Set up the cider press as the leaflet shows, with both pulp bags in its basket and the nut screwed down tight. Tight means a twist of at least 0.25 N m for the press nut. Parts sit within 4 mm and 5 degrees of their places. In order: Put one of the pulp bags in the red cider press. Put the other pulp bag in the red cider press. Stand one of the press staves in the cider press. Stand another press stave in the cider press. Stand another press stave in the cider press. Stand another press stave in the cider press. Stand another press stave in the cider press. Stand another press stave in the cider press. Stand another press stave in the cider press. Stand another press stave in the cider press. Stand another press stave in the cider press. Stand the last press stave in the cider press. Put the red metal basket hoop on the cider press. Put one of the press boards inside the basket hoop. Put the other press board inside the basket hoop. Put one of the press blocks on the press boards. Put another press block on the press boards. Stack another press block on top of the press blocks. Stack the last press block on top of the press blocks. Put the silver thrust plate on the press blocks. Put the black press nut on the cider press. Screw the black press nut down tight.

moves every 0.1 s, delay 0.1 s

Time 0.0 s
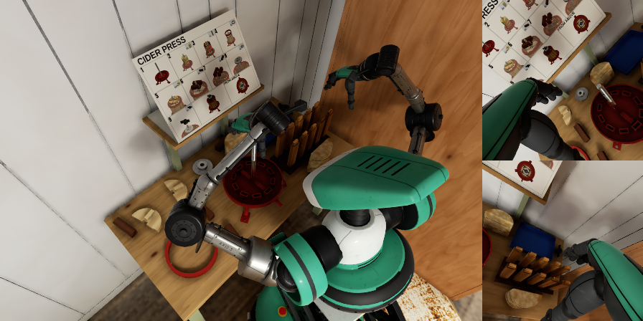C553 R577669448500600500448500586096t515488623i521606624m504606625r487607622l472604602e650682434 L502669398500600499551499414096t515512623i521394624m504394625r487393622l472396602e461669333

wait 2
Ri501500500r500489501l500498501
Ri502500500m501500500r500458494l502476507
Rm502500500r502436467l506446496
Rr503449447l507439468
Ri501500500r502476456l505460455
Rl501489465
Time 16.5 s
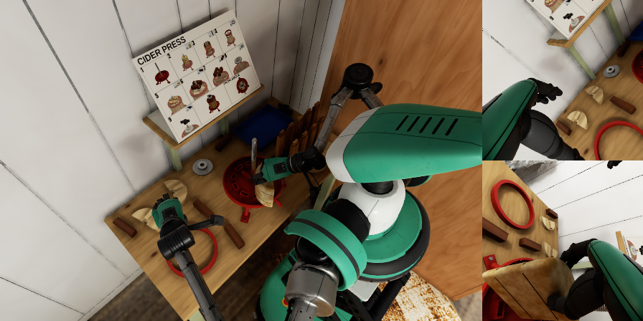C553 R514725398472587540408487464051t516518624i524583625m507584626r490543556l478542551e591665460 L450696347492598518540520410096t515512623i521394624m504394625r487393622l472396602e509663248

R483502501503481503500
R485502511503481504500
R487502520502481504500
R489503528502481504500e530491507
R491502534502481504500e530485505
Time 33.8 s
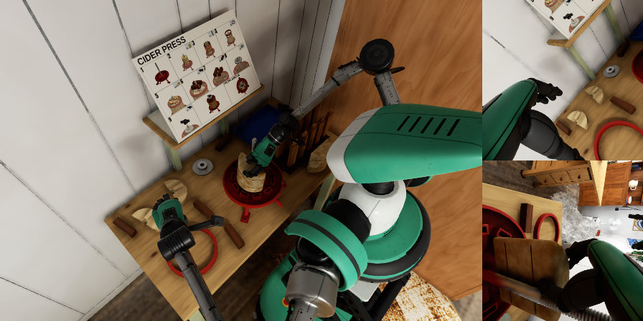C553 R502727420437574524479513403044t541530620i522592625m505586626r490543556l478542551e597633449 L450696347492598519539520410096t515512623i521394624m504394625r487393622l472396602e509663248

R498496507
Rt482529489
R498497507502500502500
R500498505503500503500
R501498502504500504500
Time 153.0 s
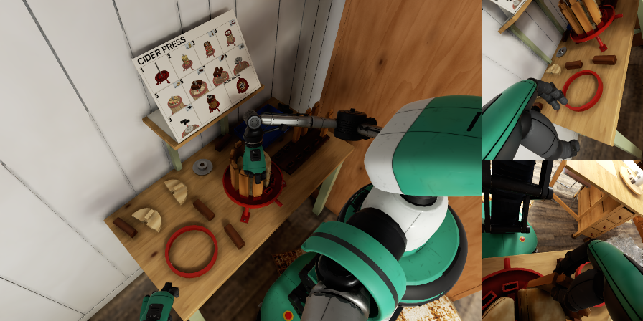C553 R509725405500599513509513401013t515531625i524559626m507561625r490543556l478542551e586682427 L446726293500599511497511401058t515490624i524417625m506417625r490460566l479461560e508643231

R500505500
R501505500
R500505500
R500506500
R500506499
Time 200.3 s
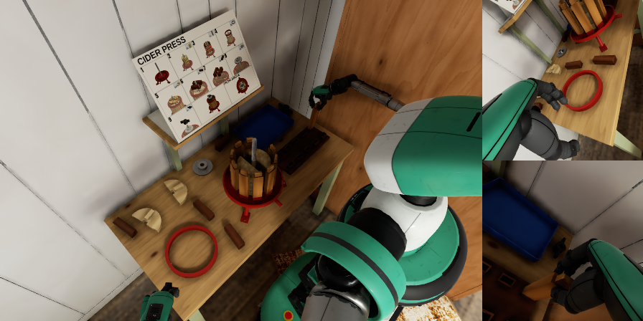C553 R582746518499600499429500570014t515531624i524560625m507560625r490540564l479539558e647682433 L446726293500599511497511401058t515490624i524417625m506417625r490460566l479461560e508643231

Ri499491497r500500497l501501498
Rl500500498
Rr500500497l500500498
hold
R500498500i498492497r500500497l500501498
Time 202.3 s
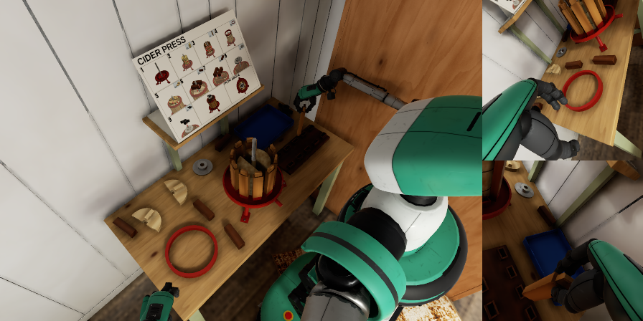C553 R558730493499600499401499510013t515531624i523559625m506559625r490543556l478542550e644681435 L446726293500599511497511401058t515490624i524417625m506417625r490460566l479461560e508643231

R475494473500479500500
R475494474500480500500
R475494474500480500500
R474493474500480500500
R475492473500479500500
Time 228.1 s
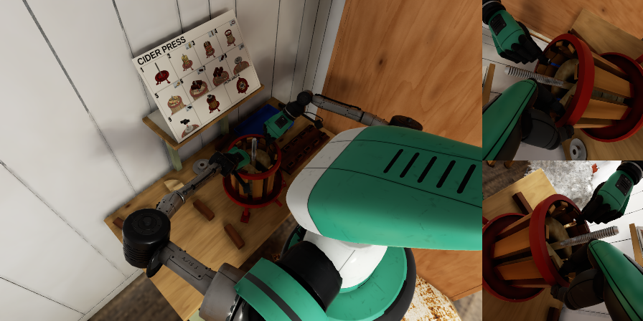C553 R522722444475594523429499429004t516533625i517559626m506545562r490543556l478541551e622677412 L489725410476594524429500430005t515467625i516441626m507455563r489457556l478458551e446647314

Rt499493500i498508500m500499507r500500504l501498505 Lt500508500i499492500m500502506r500502506l501502505
Rm500499506r500499504l500499504 L500500499t500505500m500501504r500500505l500501504
Rr500498506 Lm500501507r500500503l500501503
Rm500498504r500498505l500500502 Li500499500m500500505r500500502l500500502
Rm500499504r500499504 Li500499500m500500505
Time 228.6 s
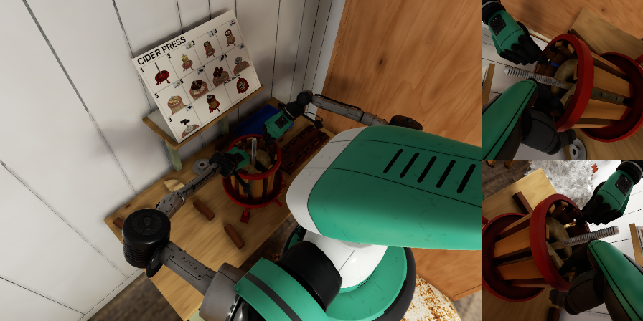C553 R522722444475594523429499429015t515526625i515567626m506544568r490541562l478540555e622677412 L489725410476594524429500430014t515474625i515433626m507456570r490459561l478460555e446647314

Rm500499504r500500502 Lr500500502l501500502
Rr500500502l501500502 Lm499500502r500500502
R500497500m500501502 L500496500r500500502l501500502
R500490500 L500490500r500500502
R500483500l500500501 L500484500
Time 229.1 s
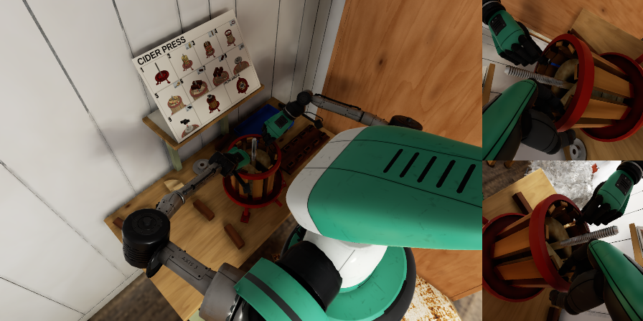C553 R522720444475594523429499429015t515526625i515567626m507543574r490540566l479540558e622677412 L489722410476594524429500430015t515474625i515433626m506456574r490459565l479460559e445647313

R500480500 L500481500r500500501l500501501
R500484499 L500484500r500501501e500490499
R500492499 L501491500e500492499
hold
hold
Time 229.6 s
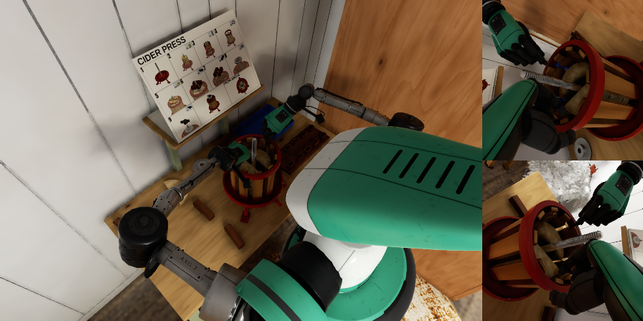C553 R522715444475594523429499429015t515526625i515567626m507543574r490540566l478540559e622675413 L489717410476594524429500430015t515474625i515432626m506456574r490460566l478461560e445643313

hold
Ri500502500m500500501
Rt500493501i500510501m499501510
Rt499479502i503523502m498509530
Rt500468499i506531499m498535546
Rt500470497i506524498m498556540
Ri506516496m502550520
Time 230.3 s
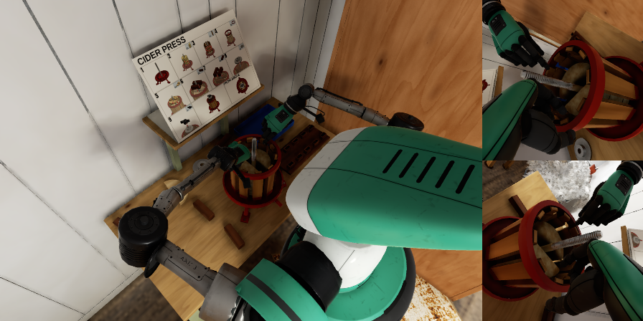C553 R522715444475594523429499429062t515501626i519594627m504562615r490540566l478540559e622675413 L489717410476594524429500430015t515474625i515432626m506456574r490460566l478461560e445643313

Rt500491498m502531504
R500499500m502513499
hold
R500496500500502500500t500505502i500498500m500494500 L498499497500499500500
R500490499499506499500t500511501i500492500m500488500 L494499491500498499500
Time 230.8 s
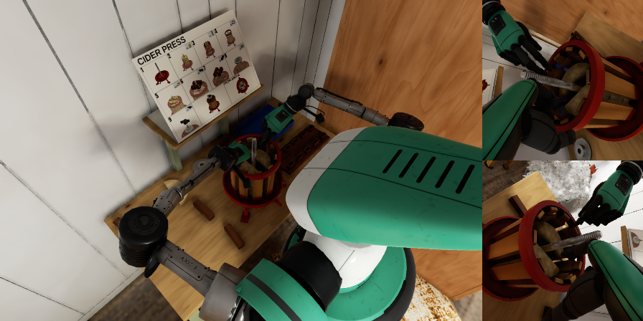C553 R522715444475594523429499429096t515488623i524601626m506606625r490540566l478540559e622675413 L489717410476594524429500430015t515474625i515432626m506456574r490460566l478461560e445643313

R501482501499510499500t500511501i500492499m500488500 L488496483499497499500
R502474506498514499500t500511501m500488500 L480490477499496498500
R504468511498517500500t500508500i500494499m500488500 L475487470498495497500
R505465514498519500500t500504499i500489500m500488500 L472490463498493497500e485492457
R505466510498519500500t500502498i500487500m500488500 L475498457497491496500e487494455
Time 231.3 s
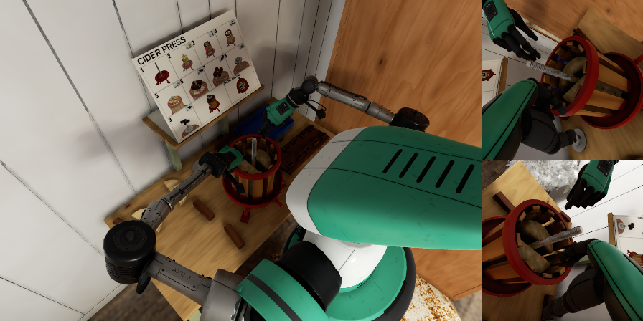C553 R524703448482595525415498447069t515504626i523589625m506586625r490540566l478540559e625668414 L481714399478595521434501425015t515474625i515432626m506456574r490460566l478461560e439641298

R502468499497519500500t500507499i500488500m500488500 L480507455497489496500
R498475484497518500500t500510500i500489500m500495500 L488516459497489496500
R493481469497516500500t500511500i500495500m500495500 L496517470498491497500
R491490461496513500500t500511500i500495500m500497500 L501515481499494498500
R492496465497510501500t500500499i500499500m500499500 L502509492
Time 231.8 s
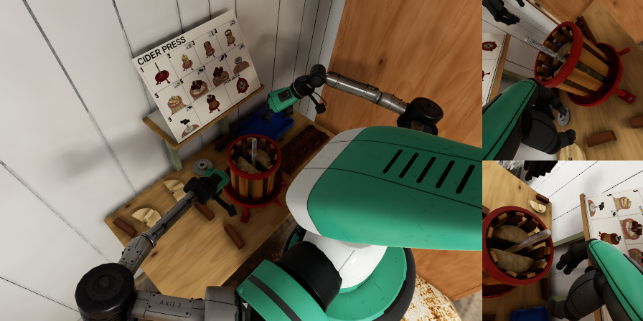C553 R523691441490596524403496476044t515515625i523573625m506573625r490540566l478540559e630658413 L475718379481597514448503415015t515474625i515432626m506456574r490460566l478461560e435644281

R494500476498507501500t500505499i500494499m500495499r500500499 L501503498
R497500489t500503500i500499500m500499500r500499500 L501501500499500500500
R499500497499501500500r500499500 L500500500
Rt500504500r500500501
Rt500506499i500497499m500497499r500501499
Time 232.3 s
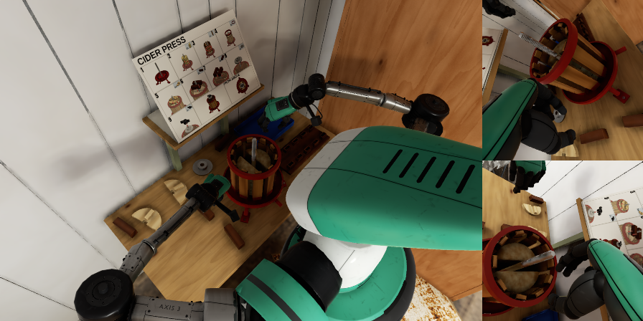C553 R521690433492597523401495484034t515521624i523570625m506571625r490540566l478540559e630656412 L475720378481597513449502414015t515474625i515432626m506456574r490460566l478461560e435644281

Rt500501500i501500500m500499500r500501500 B500500502
Rt500500501i500501500m500501500l501499501 B498501510
B496502523
Ri500501500 B493503536
B491503548
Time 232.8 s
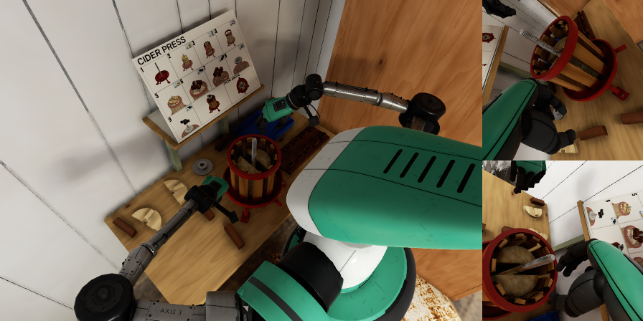C553 R517690431491597522402495480033t515523625i523570625m506571625r490541566l479539560e625656415 L472720374481597512453502412015t515474625i515432626m506456574r490460566l478461560e438644273

B489503559
B488504568
B486504575
B485505579
R500499499 B484505582
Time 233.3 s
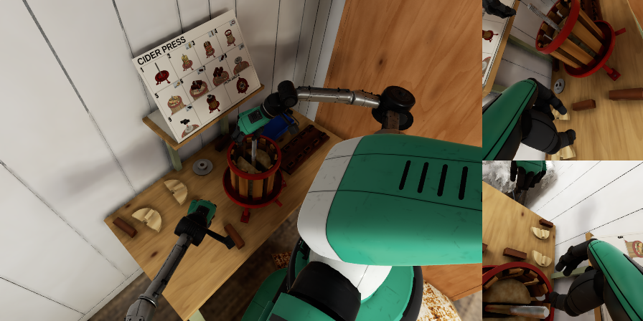C553 R494690414486597519409495458033t515523625i524570625m506571625r490541566l479539560e601656424 L463720349478597508474502404015t515474625i515432626m506456574r490460566l478461560e454644241

B485505582
B485504580
B486504575
B487504568
B489503560
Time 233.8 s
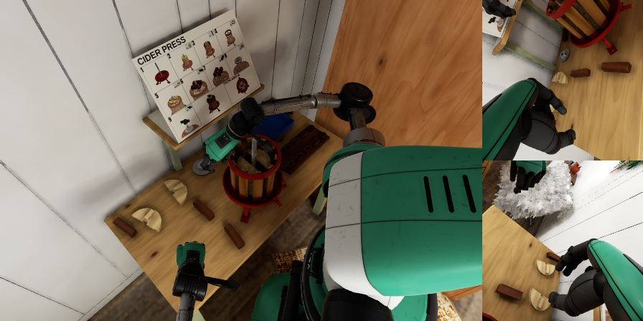C553 R471690385481597515426495433033t515523625i524570625m506571625r490541566l479539560e573657427 L461720314477597501504502400015t515474625i515432626m506456574r490460566l478461560e480644211

B491503549
B493503537
L500500501 B496502523
B498500511
hold
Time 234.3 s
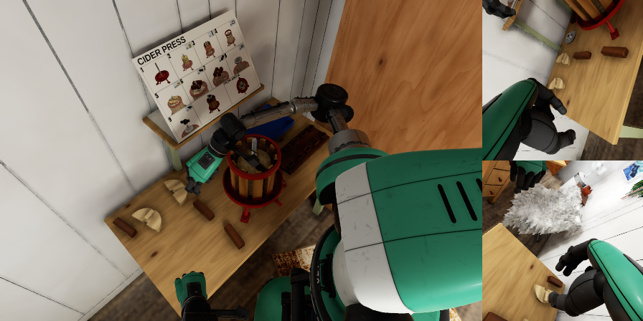C553 R464690372479597512434495425033t515523625i524570625m506571625r490541566l479539560e561657426 L463720301477597499515502401015t515474625i515432626m506456574r490460566l478461560e494644201

hold
hold
hold
hold
R500502500 L500502500e500507499
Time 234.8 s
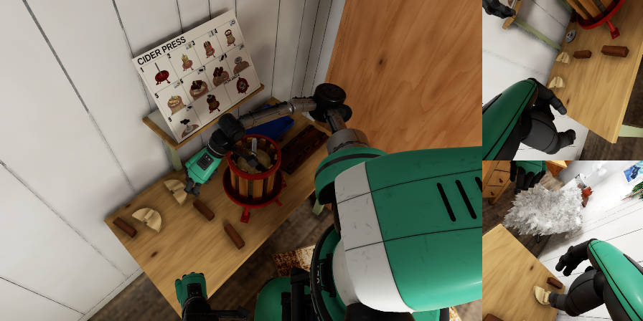C553 R464690372479597512434495425033t515523625i524570625m506571625r490541566l479539560e561657426 L463720301477597498515502401015t515474625i515432626m506456574r490460566l478461560e494644201

R500509500e499507500 L500508501e501526495
R500517500e499514501 L500517500e502545492
R499524500e499517501 L500525500500500499500e502556492
R499529500500500499500e500513501 L500530499e502557494
R499529500e501507501 L500529500e502552496
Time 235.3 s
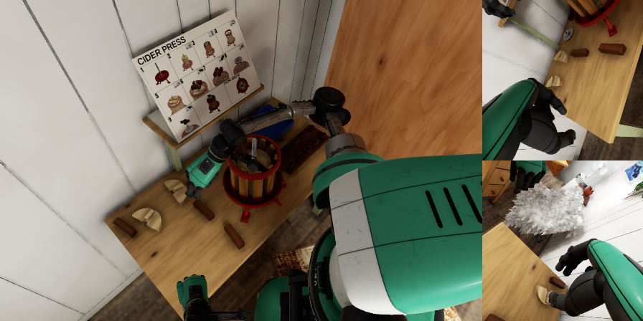C553 R464698372479597512434495425033t515523625i524570625m506571625r490541566l479539560e561662426 L463728301478597498515502401015t515474625i515432626m506456574r490460566l478461560e494665198

R500525500e501501501 L500525500e502545497
R501520500e501499500 L500520500e501539497
R501519500e501498500 L501519500e501538497
R500519500e501501499 L500519500e501541498
R500516500e502503498 L500516500e501542498
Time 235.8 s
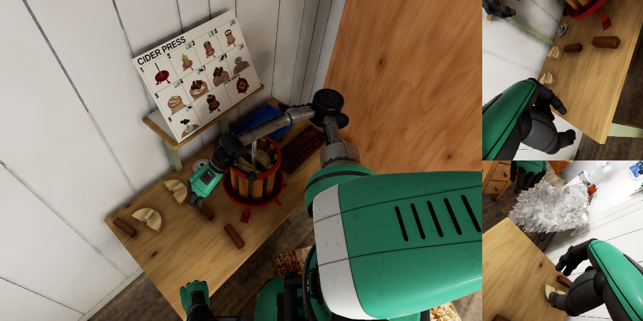C553 R464711373480597512434496425033t515523625i524570625m506571625r490541566l479539560e561663427 L463740301478597498515502401015t515474625i515432626m506456574r490460566l478461560e495687197

R501508500500500501500e502504499 Le502536499
R501501500e502502499
L500498501501500501500
L501500501
hold
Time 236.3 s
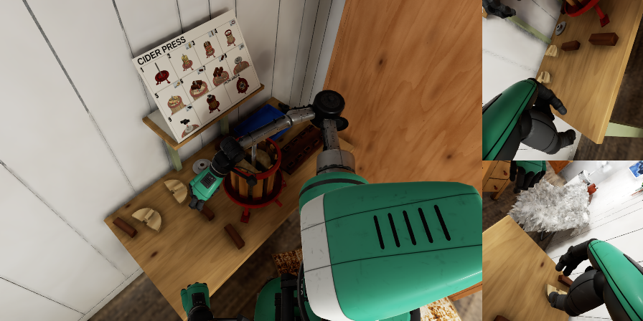C553 R464713372479597512434495425033t515523625i524570625m506571625r490541566l479539560e562664426 L463743301477597499515502401015t515474625i515432626m506456574r490460566l478461560e496696196

hold
R497501500499503499500
R494502502499508499500
R495498502499513499500
R499491500498516499500
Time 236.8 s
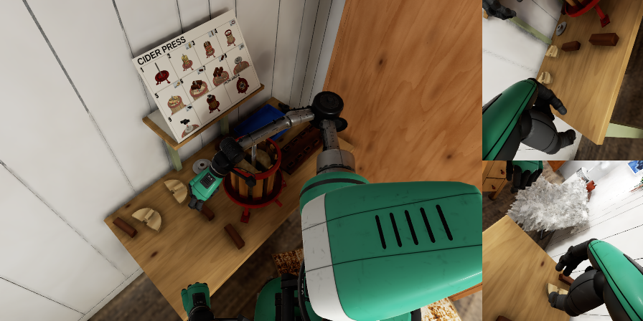C553 R463714373481597513429495430033t515523625i524570625m506571625r490541566l479539560e561667427 L463743301477597499515502401015t515474625i515432626m506456574r490460566l478461560e496696196

R504484497498518498500
R507479496498520498500
R509477495498520498500
R510475495498520498500e483539501
R511475494498520498500e472553499
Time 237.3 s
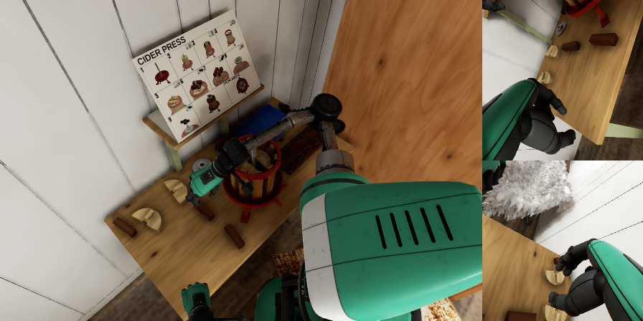C553 R466703371490599514408496460033t515523625i524570625m506571625r490541566l479539560e558673427 L463743301477597499515503401015t515474625i515432626m506456574r490460566l478461560e496696196

R510475494499520499500e464545495 L500500500
R509477493499520498500e460529492
R507477492499520498500e458517491
R505479491499520499500e458507489
R503483491499520499500e461498489
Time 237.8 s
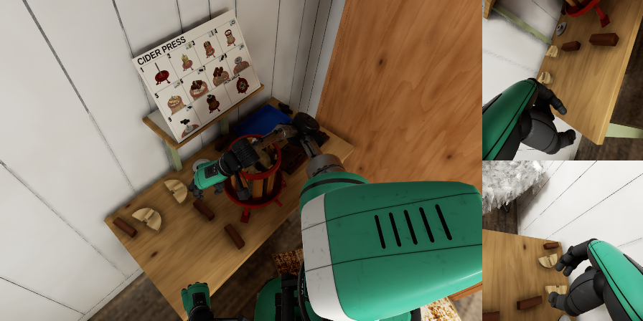C553 R470692368496599513400497491033t515523625i524571625m506571625r490541566l479539560e539687423 L463743301477597499515502401015t515474625i515432626m506456574r490460566l478461560e496696196

R499486491499520499500e464491489
R495490491500520500500e466486488
R489495490500520500500e469482488
R484501490500520500500e474476489
R476507491501520500500e477473490
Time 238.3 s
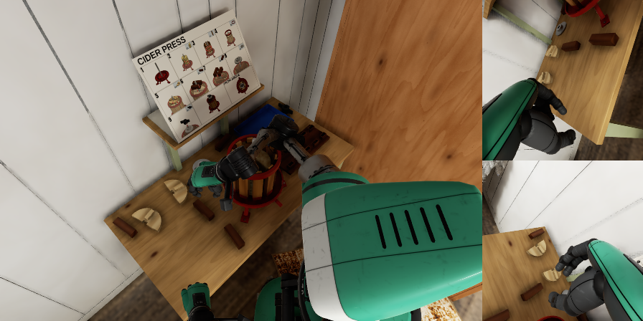C553 R468687363501599512404497527033t515523625i524571625m506571625r490541566l479539560e523679418 L463743301477597499515502401015t515474625i515432626m506456574r490460566l478461560e496696196

R469514492502520501500e476477487
R462522493502518501500e476482485
R457530495502516501500e477485483
R454535498501514502500e480488484
R454536501501511502500e481497484
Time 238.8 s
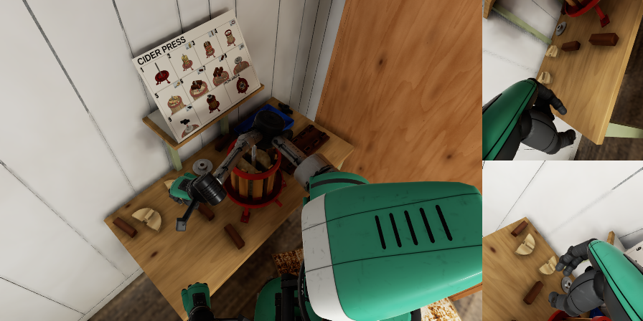C553 R450697360504599515417495556033t515523625i524571625m506571625r490541566l479539560e511669410 L463743301477597499515502401015t515474625i515432626m506456574r490460566l478461560e496696196

R455537505501508502500
R455538507501505502500
R457540510501503503500
R458541512
R460541515500500503500
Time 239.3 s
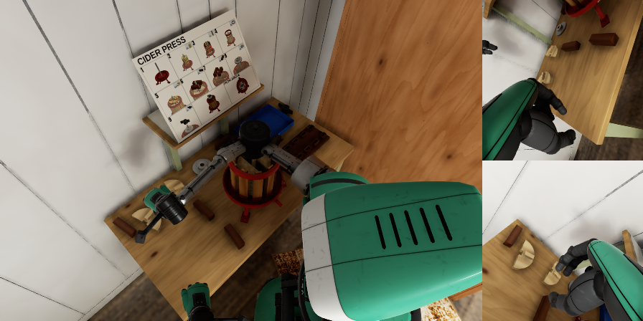C553 R427716363503599517425491566033t515523625i524571625m506571625r490541566l479539560e503675401 L463743301477597499515502401015t515474625i515432626m506456574r490460566l478461560e496696196

R462542517500499503500
R465543520499497504500
R467544522499496504500
R470546524498495504500
R474547525498494504500
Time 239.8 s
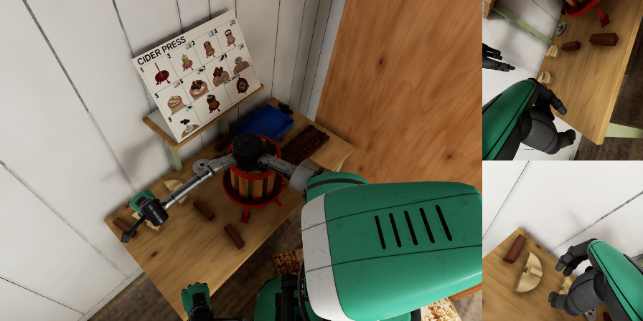C553 R408736373498599516424488564033t515523625i524571625m506571625r490541566l479539560e500684397 L463743301477597499515502401015t515474625i515432626m506456574r490460566l478461560e496696196

R478548528497494504500
R482548530497493503500e503518498
R486548531497492503500e504517499
R490547531497492504500e506518500
R495543528496492503500e506518501
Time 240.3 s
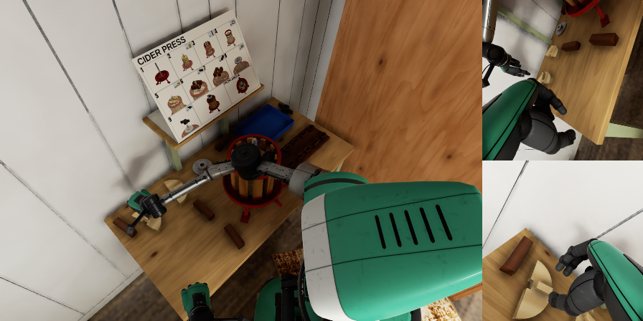C553 R397762389491599511417487555033t515523625i524571625m506571625r490541566l479539560e501693395 L463743301477597499515502401015t515474625i515432626m506456574r490460566l478461560e496696196

R499534524497494502500
R501522516498496502500
R501511507
hold
hold
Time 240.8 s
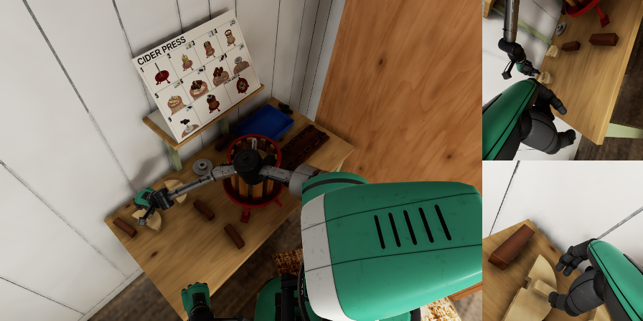C553 R396772395488599507414486550033t515523625i524571625m506571625r490541566l479539560e502697395 L463743301477597499515502401015t515474625i515432626m506456574r490460566l478461560e496696196

hold
hold
hold
R501501499
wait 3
R500510499499499500500
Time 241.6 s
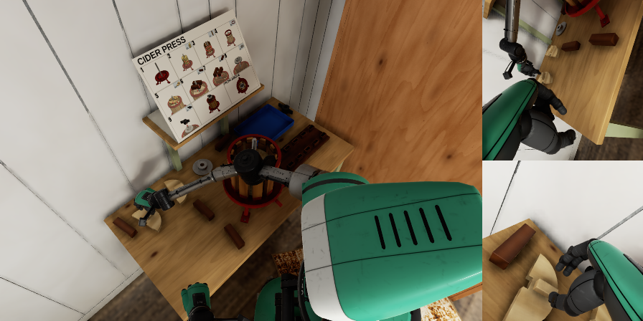C553 R396772395488599507414486550033t515523625i524571625m506571625r490541566l479539560e502698395 L463743301477597499515502401015t515474625i515432626m506456574r490460566l478461560e496696196

R500520499
R500525499
R499521500
R500513500
hold
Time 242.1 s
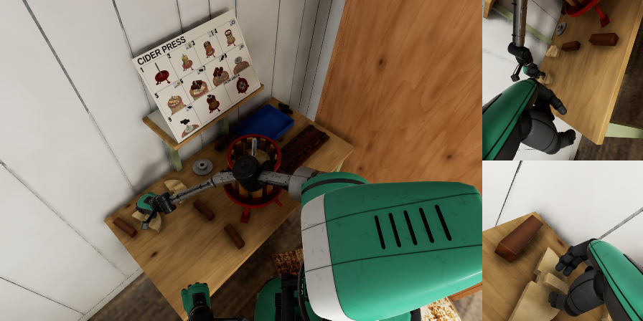C553 R396781395488599506414487549033t515523625i524571625m506571625r490541566l479539560e501702390 L463743301477597499515502401015t515474625i515432626m506456574r490460566l478461560e496696196

hold
hold
Rt500504500i500498500m500497500
R501501500t500506500i500496500m500495500
Ri500496500
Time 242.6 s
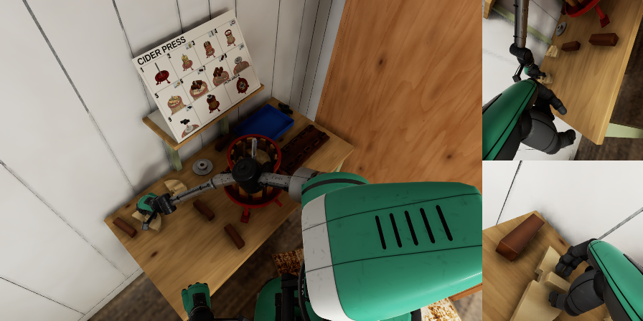C553 R396781395488599506414487549026t515527625i524568625m506568625r490541566l479539560e501702390 L463743301477597499515503401015t515474625i515432626m506456574r490460566l478461560e496696196

Rt500506499i500496500m500495500
Rt500505500i500496500m500495500
Rt500505500i500496500m500495500
Ri500496500m500495500
Rt500499500i500496500m500499500
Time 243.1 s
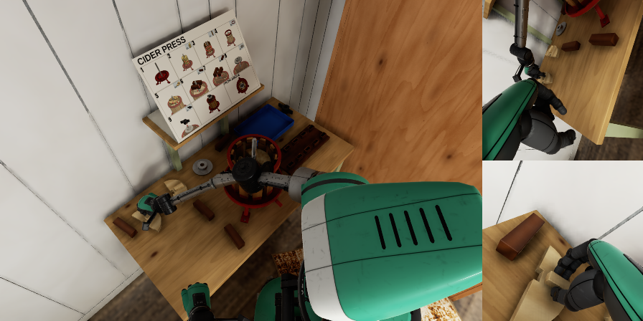C553 R396781395488599506414487549016t515531625i524562626m506562626r490541566l479539560e501702390 L463743301477597499515503401015t515474625i515432626m506456574r490460566l478461560e496696196

Rt500502499i499500500m500499499
R500500500t501509497i499497499m500496498r500500499l500501499
R500500500t501517495i499495498m500493497r500500497l500500497
Rt502520493i499492497m500491496l501500497
Ri499492497m499491496r500500497l501500497
Rt501518494m499490496r500500497l501501497
hold
Rr500500497l500500498
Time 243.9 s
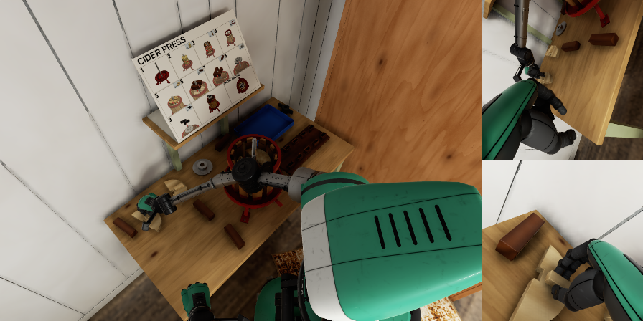C553 R396781395488599506414487549013t515534624i523562625m506562625r490540561l479540555e501702390 L463743301477597499515502401015t515474625i515432626m506456574r490460566l478461560e496696196

Rr500500497l500500498
hold
R500498500r500501497l500501498
hold
hold
R500499500
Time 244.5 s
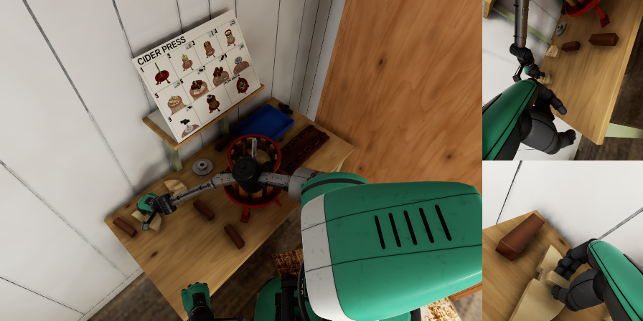C553 R396781395488599506414487549013t515534624i523562625m506561625r490541557l479541552e501702390 L463743301477597499515502401015t515474625i515432626m506456574r490460566l478461560e496696196

Rm500491496r499501499l500501499
R500495500
R500487500
R499474499r500502499
R497461497500500499500e500480512
R495451494500499497500e498475510
